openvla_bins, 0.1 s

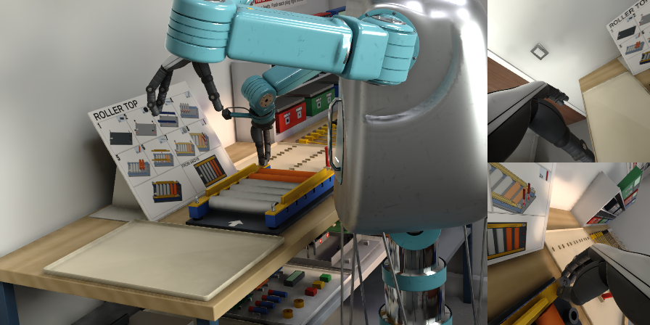R 50 -11 2155, 7 96 26, 14 -26 95, 17, tips 14 30 124, 22 62 125, 4 61 125. L -106 -105 1522, 8 96 26, 99 -3 -17, 96, tips 15 12 123, 21 -106 124, 4 -106 125. Base. Camera 623, -8 -96 -26

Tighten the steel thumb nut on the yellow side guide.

128 128 128 129 143 131 5 128 127 128 128 128 128 128 128 128 128 128 128 128 128 128 255 128 128 128 128 128 128 128 128 128 128 128 128
